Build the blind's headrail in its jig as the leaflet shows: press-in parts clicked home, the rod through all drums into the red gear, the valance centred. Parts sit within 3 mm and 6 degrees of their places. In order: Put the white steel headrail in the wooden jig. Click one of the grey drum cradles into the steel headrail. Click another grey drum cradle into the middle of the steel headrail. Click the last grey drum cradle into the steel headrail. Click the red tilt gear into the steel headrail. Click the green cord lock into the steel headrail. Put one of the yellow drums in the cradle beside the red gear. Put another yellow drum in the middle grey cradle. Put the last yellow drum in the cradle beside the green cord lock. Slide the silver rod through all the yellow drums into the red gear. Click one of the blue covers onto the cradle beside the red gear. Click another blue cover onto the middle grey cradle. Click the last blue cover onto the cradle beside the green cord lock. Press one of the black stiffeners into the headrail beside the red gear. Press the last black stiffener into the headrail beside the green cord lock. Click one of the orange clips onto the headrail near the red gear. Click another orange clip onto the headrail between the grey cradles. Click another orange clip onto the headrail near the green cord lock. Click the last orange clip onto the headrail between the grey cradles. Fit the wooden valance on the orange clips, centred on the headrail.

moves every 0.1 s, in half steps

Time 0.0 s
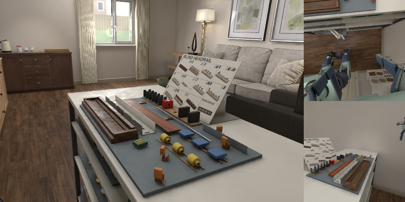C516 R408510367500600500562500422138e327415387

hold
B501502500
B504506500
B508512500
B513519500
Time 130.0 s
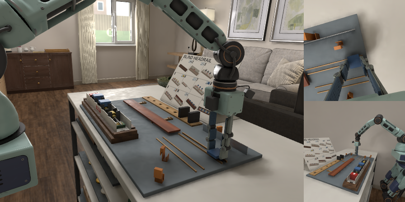C516 R546575401500600501547501412039e473458396

R500500500500500500490
R500500500500500500490
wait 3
R500496500
R498476501e489490505
R495452504
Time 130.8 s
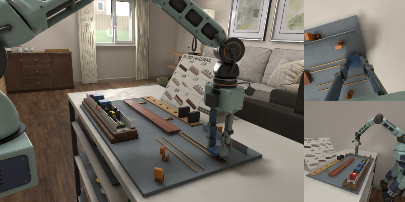C516 R546572401500600501547501412039e472457396

R476442516
R454442530
R426458545
R407478557
R398486563
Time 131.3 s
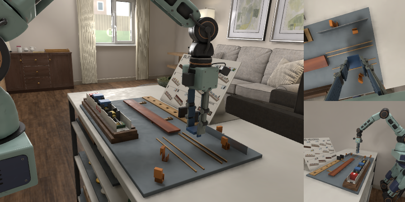C516 R530561411501600501547501412039e457445397

R398488563e424470516
R399488565e425474513
R399488565e429476507
R398488563e432478504
R398488563e434482501
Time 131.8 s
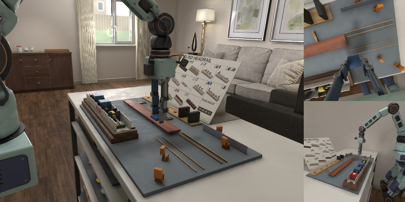C516 R499557430500600500547500412039e436437400

R398488563e437484500
R398486563e438488497
R399488565501500502500e441490498
R399488565e445494499
R400488562e449496497
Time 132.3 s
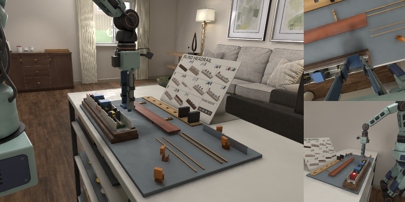C516 R471554447500600500547500412039e419434399

R407492557e454500499
R433508542e469508508
R462522524e485512515
R485518511
hold
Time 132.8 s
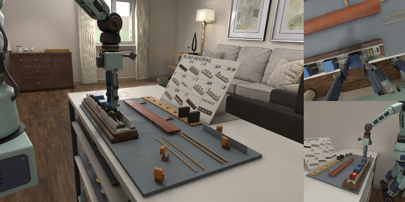C516 R458556455499600500547500412039e411435401

hold
hold
hold
R501508497
R503516497499500503500
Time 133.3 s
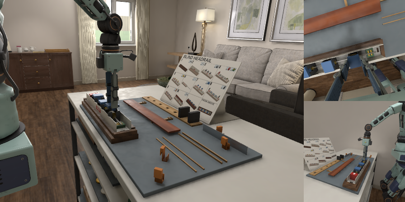C516 R458557455499600500547500412039e411435402

R502518499
R500516500500500500500
R500514500
R500516500
R502522499
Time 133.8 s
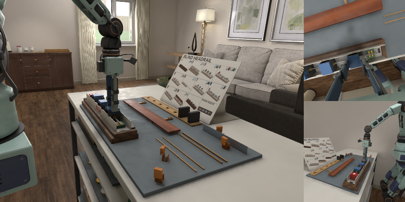C516 R458560455499600500547501412039e412437403

R500528500
R502528499
R502526499
R502518499
R502510499
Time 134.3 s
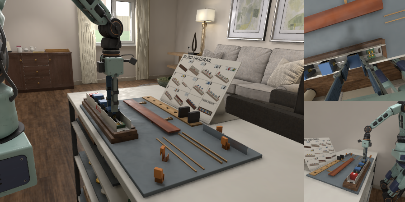C516 R458560455499600501547501412039e412437404

R502502499
R502496499
R502494499
hold
hold
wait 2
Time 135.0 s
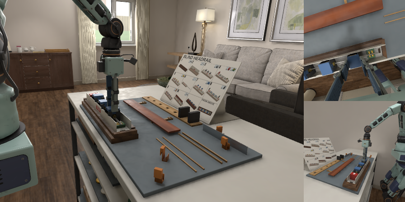C516 R458560455498600500547501412039e413437403

R502498499
R502502499500500500510
R502502499500500500508
hold
hold
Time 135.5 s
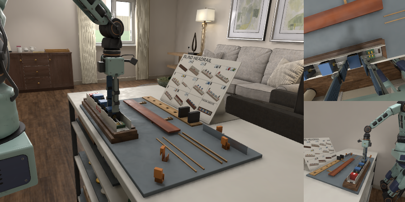C516 R458560455498600500547501412047e413437403

hold
hold
R500498500
R500478500
R508462503501500497481
R542472518503500492500
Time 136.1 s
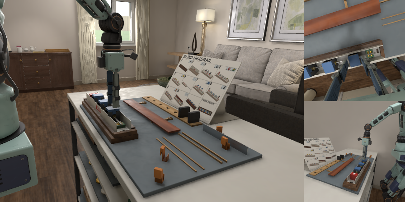C516 R460555455500600501547501412045e412435401

R580492532507500484500e511518521
R600506539510500481500e519528531
R605508539511500480500e526530533
R610508542511500480500
R611510543511500478500
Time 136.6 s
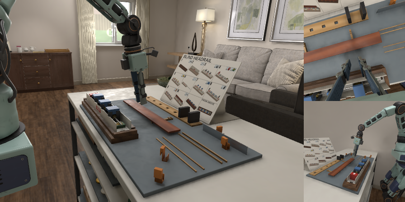C516 R488556466517598509547500412028e419442409

R608510542512500478500
R608510542512500478500
R608510542513498479500
R606510543513498479500
R605508539511500478500
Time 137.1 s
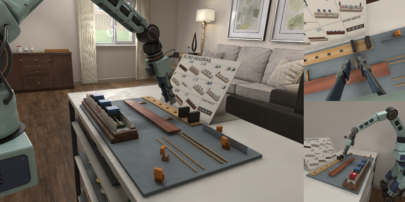C516 R517559478535592519547501412028e430453416

R596508539511500480500e536548524
R572512529509500485500
R546514518506500489500
R523508510
hold
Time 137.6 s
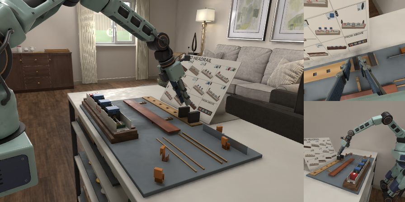C516 R531562484544587524547501412028e437462421

hold
hold
hold
R500520500
R497536499
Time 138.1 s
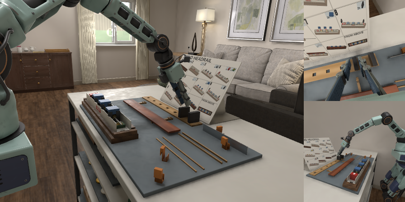C516 R531564484544587524547501412028e438463421

R498540501502500499500
R500534500
R499520498
R498506501500500500472
hold
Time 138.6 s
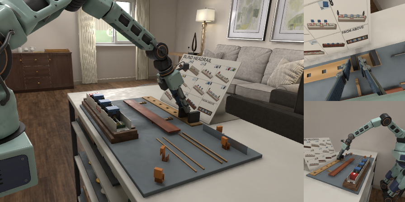C516 R531570484544586525547501412028e439466422

R500500500
hold
hold
hold
hold
hold
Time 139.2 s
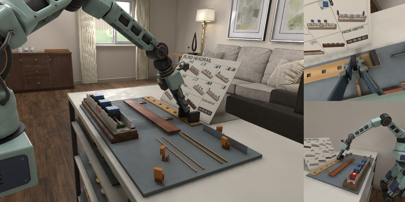C516 R531570484544586525547501412016e439466422

hold
hold
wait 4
R500496500
R498474501
R493452503
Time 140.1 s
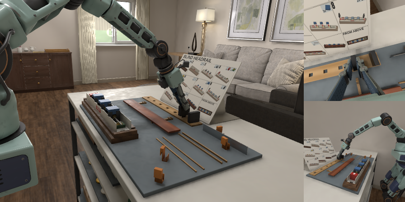C516 R531566484544586525547501412015e438465422

R471440509
R446444520
R414460533499500498500
R396480540501500497500
R386492544501500497500
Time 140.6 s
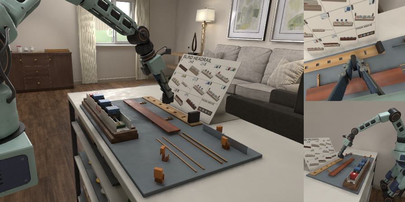C516 R510556492545586526548502412015e423457421

R384492545501500497500
R386492542
R386492542499500498500e408520501
R386492544501500497500
R384492545
